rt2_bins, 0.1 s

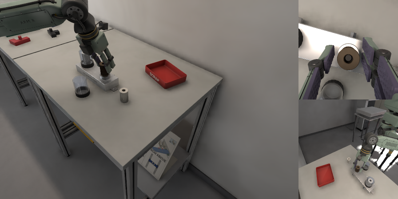R 685 326 942, 29 21 -93, 58 -82 0, 44. Base. Camera 534 -311 1326, 37 65 -66, 89 -46 5

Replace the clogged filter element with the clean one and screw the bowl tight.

0 127 128 126 128 128 128 162 128 128 128
